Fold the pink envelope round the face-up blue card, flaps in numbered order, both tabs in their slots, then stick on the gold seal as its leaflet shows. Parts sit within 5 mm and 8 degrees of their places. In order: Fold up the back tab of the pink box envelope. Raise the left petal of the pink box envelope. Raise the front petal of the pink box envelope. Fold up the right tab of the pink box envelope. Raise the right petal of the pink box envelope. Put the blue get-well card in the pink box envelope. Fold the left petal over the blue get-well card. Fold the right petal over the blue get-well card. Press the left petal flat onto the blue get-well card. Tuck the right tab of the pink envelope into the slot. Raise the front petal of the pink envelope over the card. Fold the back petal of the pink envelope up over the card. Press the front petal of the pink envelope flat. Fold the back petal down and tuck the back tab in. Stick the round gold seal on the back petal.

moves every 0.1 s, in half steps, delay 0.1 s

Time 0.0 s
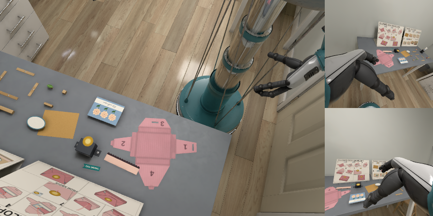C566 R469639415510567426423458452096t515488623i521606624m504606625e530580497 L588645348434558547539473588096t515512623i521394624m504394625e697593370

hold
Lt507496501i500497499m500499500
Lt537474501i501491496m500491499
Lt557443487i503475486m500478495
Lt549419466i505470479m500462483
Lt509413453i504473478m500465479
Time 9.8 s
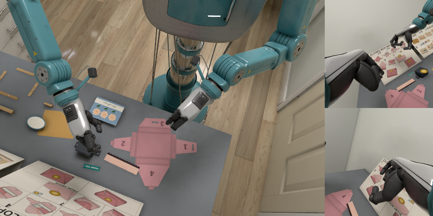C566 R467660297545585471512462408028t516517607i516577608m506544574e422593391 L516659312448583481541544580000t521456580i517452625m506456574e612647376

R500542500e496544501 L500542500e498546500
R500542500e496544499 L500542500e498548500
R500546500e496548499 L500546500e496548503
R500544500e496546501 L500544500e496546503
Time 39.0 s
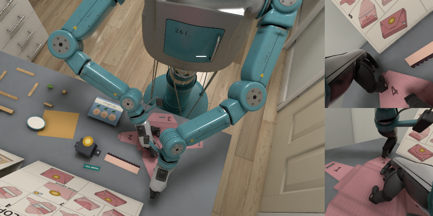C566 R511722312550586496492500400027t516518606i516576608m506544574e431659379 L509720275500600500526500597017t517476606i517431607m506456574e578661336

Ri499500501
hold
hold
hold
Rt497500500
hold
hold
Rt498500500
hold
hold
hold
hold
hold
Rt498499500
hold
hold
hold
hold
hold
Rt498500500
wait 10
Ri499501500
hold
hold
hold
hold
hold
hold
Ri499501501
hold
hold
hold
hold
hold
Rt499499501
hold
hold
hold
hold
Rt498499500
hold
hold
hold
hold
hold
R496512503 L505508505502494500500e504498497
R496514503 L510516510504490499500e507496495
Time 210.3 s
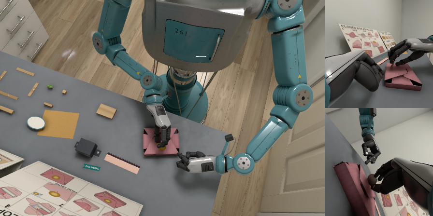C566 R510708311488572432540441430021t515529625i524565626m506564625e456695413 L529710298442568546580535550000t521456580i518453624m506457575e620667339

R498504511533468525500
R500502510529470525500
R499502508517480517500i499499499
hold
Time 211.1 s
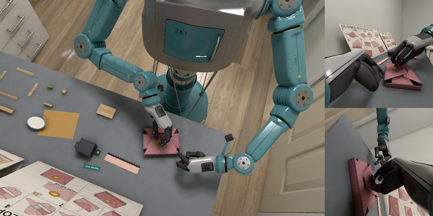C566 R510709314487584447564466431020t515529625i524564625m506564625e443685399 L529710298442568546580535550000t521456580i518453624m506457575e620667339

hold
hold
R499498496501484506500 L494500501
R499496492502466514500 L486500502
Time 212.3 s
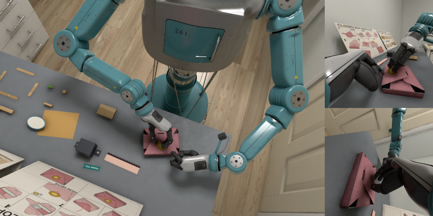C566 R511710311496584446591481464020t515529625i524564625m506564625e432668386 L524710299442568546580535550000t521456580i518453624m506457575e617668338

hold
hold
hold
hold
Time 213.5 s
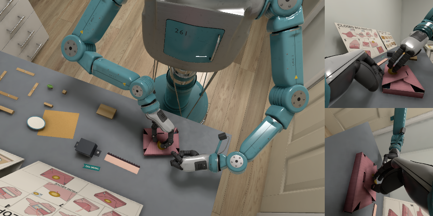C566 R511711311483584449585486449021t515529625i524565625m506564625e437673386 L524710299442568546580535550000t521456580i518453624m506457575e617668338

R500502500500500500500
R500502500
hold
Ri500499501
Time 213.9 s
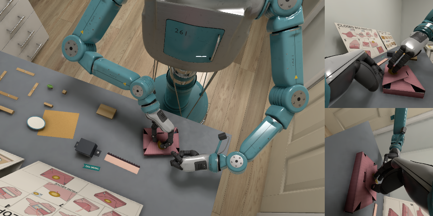C566 R511711311482584449585486448021t515529625i524565625m506564625e437673386 L524710299442568546580535550000t521456580i518453624m506457575e617668338

hold
Rt500500499i500499500
hold
hold
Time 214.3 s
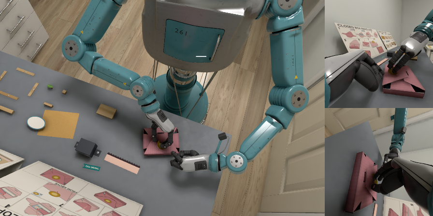C566 R511711311482584449585486449020t515529624i524564626m506564625e437673386 L524710299442568546580535550000t521456580i518453624m506457575e617668338

hold
Rt500500501
Ri501500500
R500502500503500504500
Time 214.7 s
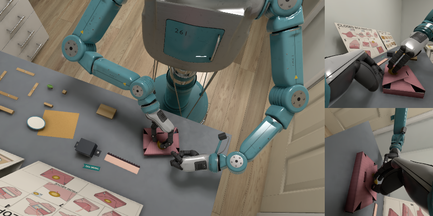C566 R511711311483584449585486449020t515529624i524565626m506564625e437673386 L524710299442568546580535550000t521456580i518453624m506457575e617668338

R500504498511500502500
R499502494522498496500
R496502491529496491500
R494502491532496488500
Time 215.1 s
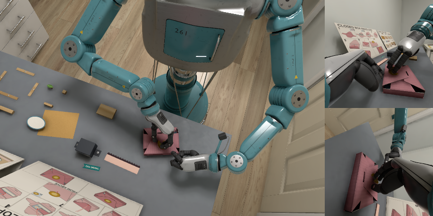C566 R511711311484589457585491448020t515529625i524564625m506564625e437671384 L524710299442568546580535550000t521456580i518453624m506457575e617668338

R494502491532498486500
R494504491532498486500
R497504492525498490500i499500500
hold
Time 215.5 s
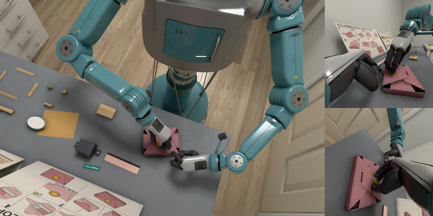C566 R510712310494597478585494448020t515529625i524564625m506564625e437665378 L524710299442568546580535550000t521456580i518453624m506457575e617668338

hold
hold
R500502498
Ri500501500
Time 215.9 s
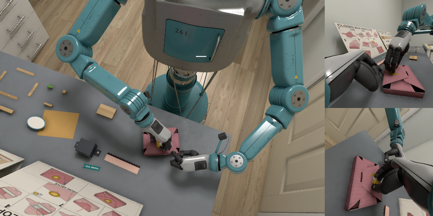C566 R510712310495598481586495449020t514529625i523564625m506564625e437664377 L524710299442568546580535550000t521456580i518453624m506457575e617668338

Rt502499500
Rt502499499
hold
Ri501501500
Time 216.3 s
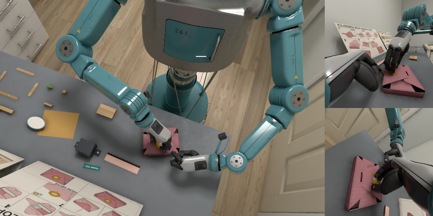C566 R510712310495598481586495448020t515529624i523564625m506564625e437664377 L524710299442568546580535550000t521456580i518453624m506457575e617668338

Ri501502500
Rt499500501
hold
R500502498506500499500 L502500500
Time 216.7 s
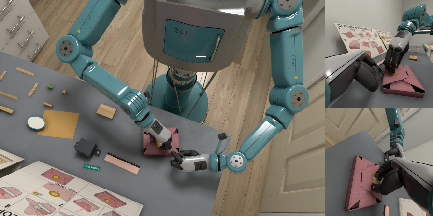C566 R510712310495598481585494448021t516529624i524564625m506564625e437664377 L524710299442568546580535550000t521456580i518453624m506457575e617668338

R497502494519500495500t499500500 L508500499
R497502492529500491500 L512502500
R499502494523500492500i500501501 L514502500
R500502498513500496500 L512500500
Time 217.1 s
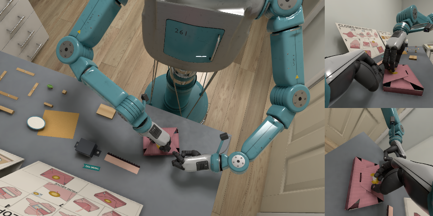C566 R510712309499600495585498448021t515529624i524565625m506564625e438663374 L526710299442568546580535550000t521456580i518453624m506457575e618668338

hold
R500502502498500502500
R501500504487500504500
R502498510475500508500
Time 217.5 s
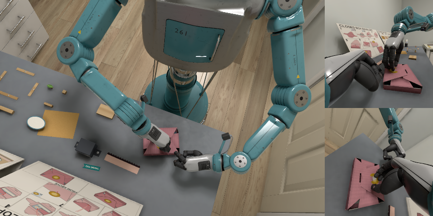C566 R510712309499600496585499448021t515529624i524565625m506564625e439662373 L527710299442568546580535550000t521456580i518453624m506457575e619668339

R502500514469500510500 L500500502
R504500513471500509500
R503500508483502505500
hold
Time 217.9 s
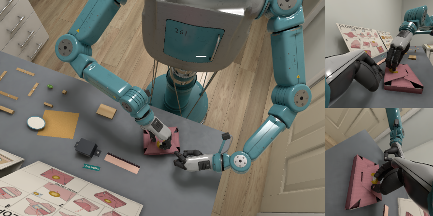C566 R510711311493597477585494448021t515529624i524566626m506564625e436665378 L527710300442568546580535550000t521456580i518453624m506457575e619668339

R500500500
hold
hold
Ri500499500
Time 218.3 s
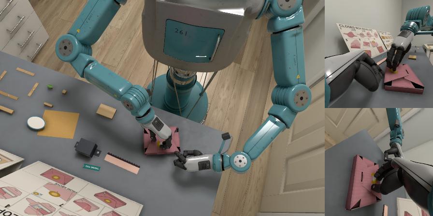C566 R510711311493597476585493448021t515529624i524566626m506564625e436665379 L527710300442568546580535550000t521456580i518453624m506457575e619668339

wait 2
R501502506481498505500 L486502500500502500500
R502502510461498509500i499499499 L470504501500506502500
R502504514453502512500 L454506506498510502500
R502504514454504514500 L449508511496510503500
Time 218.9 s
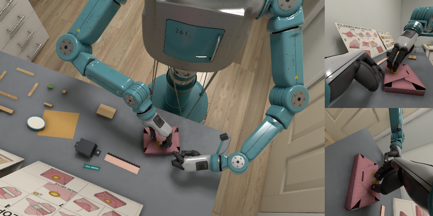C566 R510711312490592463586489450021t515529624i524564625m506564625e435668382 L524711300443567547580535548000t521456580i518453624m506457575e616668338

R504502513458506516500 L456508514496508503500
R504502511464506514500 L468508516498506502500e473502497
R503500508477504510500i501500500 L482506515e490500500
Ri501500501 L492506512e500502502
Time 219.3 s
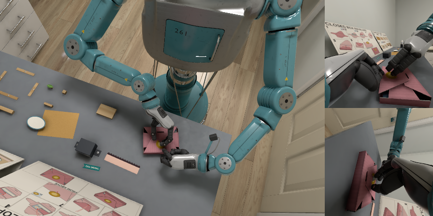C566 R510711313479576438585483451020t515529624i523564625m506564625e438678392 L515712303444567549583537542000t521456580i518453624m506457575e607669337

L497508507
L501510504
R501502504
R499502508 Li499499500
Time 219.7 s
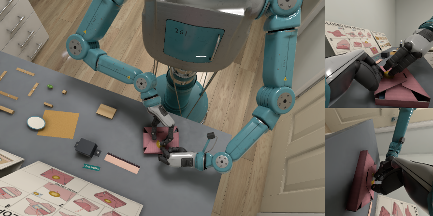C566 R510711314477573436585483451021t515529624i524564626m506564625e438679393 L514714304444567549583538542000t521456580i518453624m506457575e607670338

R498502513i500501500
R498504513
R499504508i500500499 Li499498501
Ri501500499
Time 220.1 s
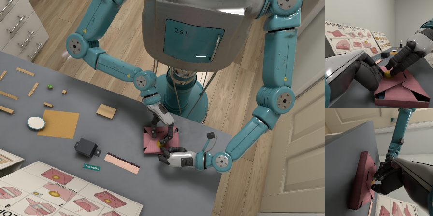C566 R510711315478573435585482451021t515529624i523565626m506564625e438679395 L514714304444567549583538542000t521456580i517453624m506457575e607670338

hold
hold
hold
Ri499500501
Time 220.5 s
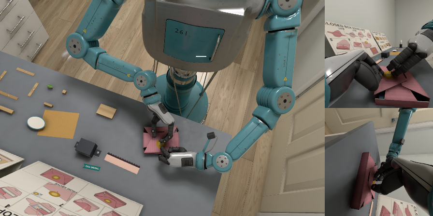C566 R510711316478573436585483451021t515529624i524565625m506564625e438679395 L514713304444567549583538542000t521456580i517452624m506457575e607670338

hold
hold
hold
R499502504
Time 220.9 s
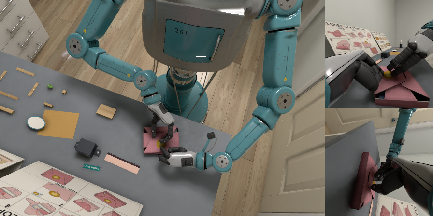C566 R510711316478573436585483451021t515529624i523565626m506564625e438679395 L514713304444567549583538542000t521456580i517452625m506457575e607670338

R499502508
L500498500
L499492504i499500500
L494494513
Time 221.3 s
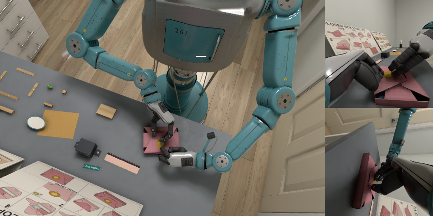C566 R510711317478573436585483451021t515529624i523565626m506564625e438679396 L514713304444567549583538542000t521456580i517452625m506457575e607670338

R498500500 L494498521i500501500
L495506519
L497510509
L498510502
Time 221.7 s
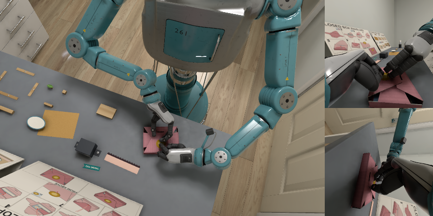C566 R510711317478573436585483451021t515529624i523565626m506564625e437679396 L513713308445567549583537542000t521456580i517452624m506457575e609671339

L500506502
R498502502
R499502506
R499500508
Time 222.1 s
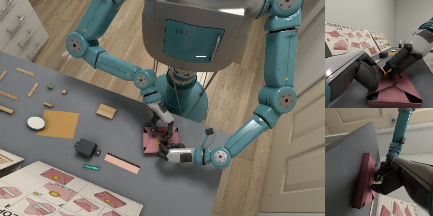C566 R510711317478573436585483451021t515529624i523565626m506564625e437679396 L513713308444567549583538542000t521456580i517452624m506457575e609671339

R498500511
R498500511e494496503
R500500510e494496501
R500498512
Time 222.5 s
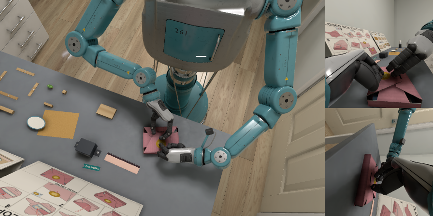C566 R510712319477573436585483451021t515529624i523565626m506564625e436679397 L513713308444567549582538542000t521456580i517452624m506457575e609671339

R500498512
R499498508
hold
hold
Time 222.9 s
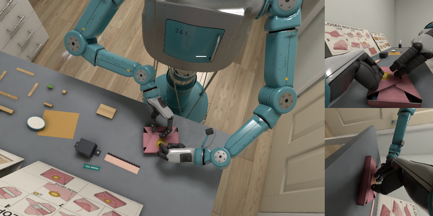C566 R510711322478573436585483451021t515529624i523565626m506564625e436679398 L513713308444567549582538542000t521456580i517452624m506457575e609671339

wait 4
R487480504503506485500
R465458510507512470500 L500504502
R435446513512516453500 L499496504
R411446512514520443500 L499490508
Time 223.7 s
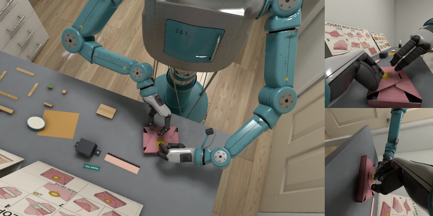C566 R507707323483577438581475447021t515529624i523565626m506564625e432677401 L513713308444567549582538542000t521456580i517452625m506457575e609671339

R396454510514522441500 L497490517
R397466506513522445500 L498498525
R413478503510518454500 L500508520
R435488501508512464500 L499514506
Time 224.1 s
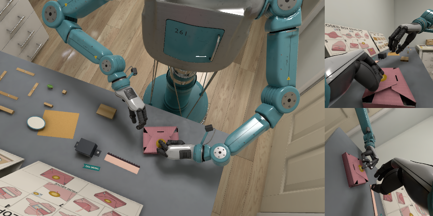C566 R488698325508585447557453432021t515529624i523565626m506564625e417662416 L513712311445567549583537542000t521456580i517452625m506457575e612671339

R464494500505506481500 L500510500
R486498498501504494500 L500504500
L500496498
L495490497
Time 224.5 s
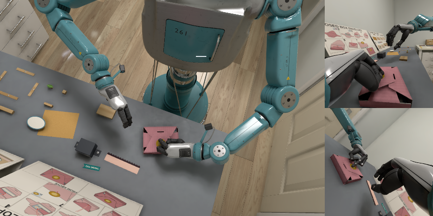C566 R479696326519584450544447428021t515529624i523565626m506564625e414656422 L513713312444567549583538542000t521456580i517452624m506457575e612672340

L488490492
L484498491
L488506492
L495512497
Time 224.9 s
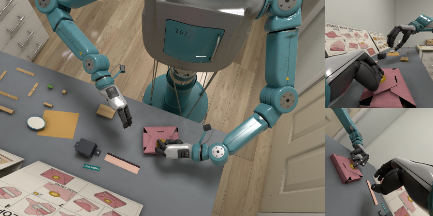C566 R479696326519584450544447427021t515529624i523565626m506564625e414657423 L511712311445567549583537542000t521456580i517452624m506457575e610671339

L500510500
L500504500
L500496498e501492494
L499490494
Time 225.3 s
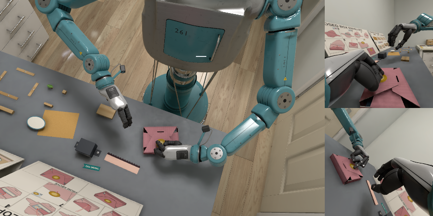C566 R479696326518584449544447428021t515529624i523565626m506564625e414657423 L510713310444567549583538542000t521456580i517452624m506457575e608672340

L502490486
L503498481
L502508486
L499512494
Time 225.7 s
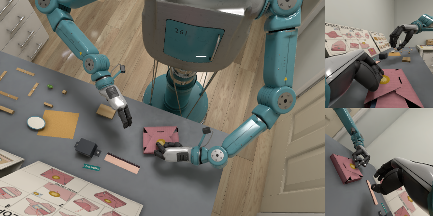C566 R479696326518584450544447428021t515529624i523565626m506564625e414657423 L510712308445567549583537542000t521456580i517452624m506457575e607670338

L500510500
hold
L502496502500500500500
L509490503
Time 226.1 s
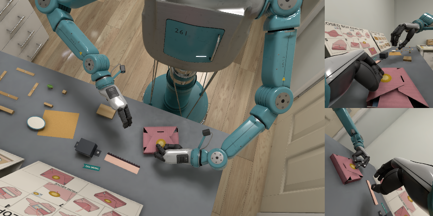C566 R479696326518584449544447428021t515529624i523565626m506564625e414657423 L510713307444567549583538542000t521456580i517452624m506457575e606671338

L523490502
L535498502
L525508502
L511512502
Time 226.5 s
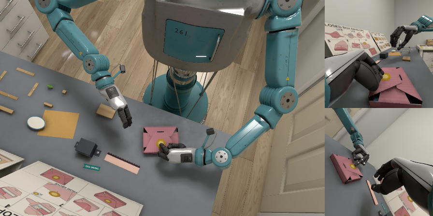C566 R479696326519584449544447428021t515529624i523565626m506564625e414657423 L515712308445567549583538542000t521456580i517452624m506457575e611671339

L500508500
L500504500
L500496502
L499490506
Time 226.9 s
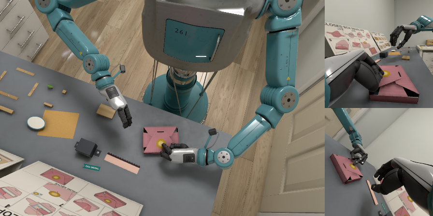C566 R479696326518584449544447428021t515529624i523565626m506564625e414657423 L516713308444567550582538542000t521456580i517452624m506457575e611671339

L498490513
L497498519
L498508514
L499514506
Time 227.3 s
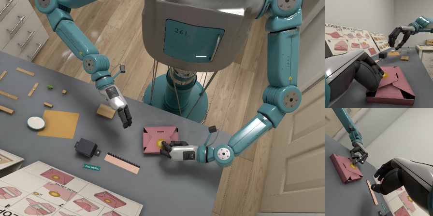C566 R479696326518584449544447428021t515529624i523565626m506564625e414657423 L516712310444567549583538542000t521456580i517452624m506457575e613671340

hold
hold
hold
L500490500e507490493
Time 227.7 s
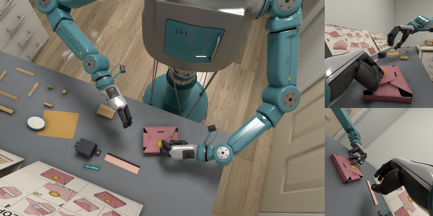C566 R479696326518584449544447428021t515529624i523565626m506564625e414657423 L516713311444567549582538542000t521456580i517452624m506457575e613672341

L504478499e519482491
L520466497493492497500
L540462495487482494500
L565456499480474491500
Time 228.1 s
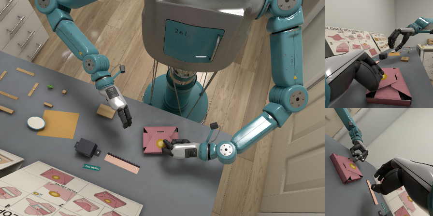C566 R479696325519584450544447427021t515529624i523565626m506564625e414657423 L518709310444569545581538544000t521456580i517452624m506457575e618669339

L580452502476468490500
L574460505478472492500
L560472506483478495500
R500502500 L552482505485480495500
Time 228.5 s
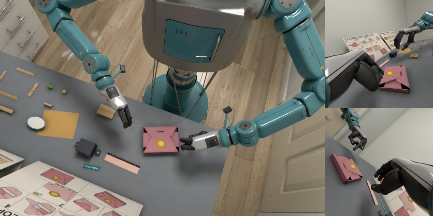C566 R479696326519584449544447428021t515529624i523565626m506564625e414657423 L533700310442578521574540554000t521456580i517452624m506457575e640657342

L542484509487484496500
L536484508489488498500
L535490504491488495500
L527496501493490495500
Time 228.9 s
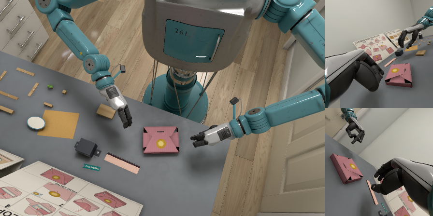C566 R479696326519584449544447428021t515529624i523565626m506564625e414657423 L542697311442581507568544558000t521456580i517452624m506457575e646637339

L512500500
L502502500
L500502500
hold
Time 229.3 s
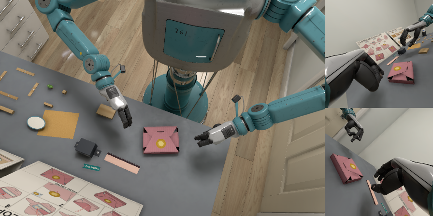C566 R479696326518584450544447427021t515529624i523565626m506564625e414657423 L544697311443582503567544559000t521456580i517452624m506457575e647630338

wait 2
Rt500496500i500503500m500504500
Rt500491500i500509500m500509500
Rt500486500i500514500m500514500
Rt500483500i500516500m500517500
Ri500512500
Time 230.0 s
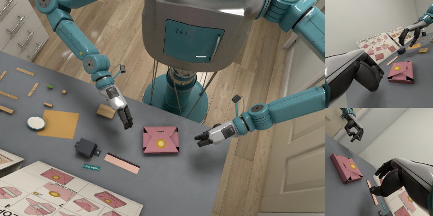C566 R479696326518584450544447428043t515518625i523576626m506576625e414657423 L544697311443582503567544559000t521456580i517452624m506457575e647630338

hold
hold
hold
hold
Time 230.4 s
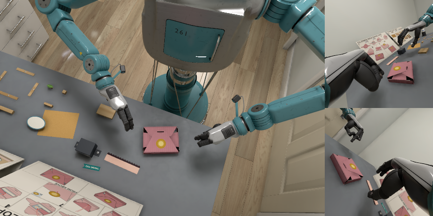C566 R479696326518584450544447427062t515508624i523585626m506585625e414657423 L544697311443582504567544559000t521456580i517452624m506457575e647630338

hold
hold
hold
hold
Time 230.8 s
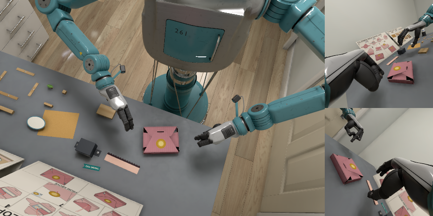C566 R479696326518584450544447427062t515508624i523585626m506585625e414657423 L544697311443582504567544559000t521456580i517452624m506457575e647630338

hold
hold
hold
hold
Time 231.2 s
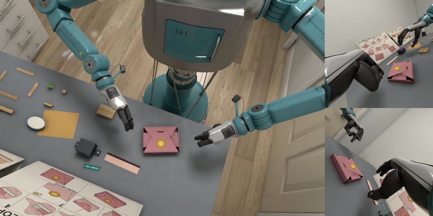C566 R479696326518584450544447427062t515508624i523585626m506585625e414657423 L544697311443582504567544559000t521456580i517452624m506457575e647630338

done
